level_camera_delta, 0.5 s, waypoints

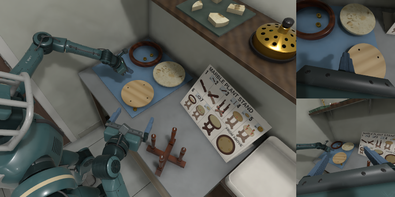R -50 630 348, 32 29 90, 94 -1 -33, 110. L -109 954 838, 56 80 22, 37 0 -93, 0. Base. Camera 1073, -1 83 56, 100 1 0

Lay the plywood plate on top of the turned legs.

R502501501500500500500 L501501501500500500500 B489491523
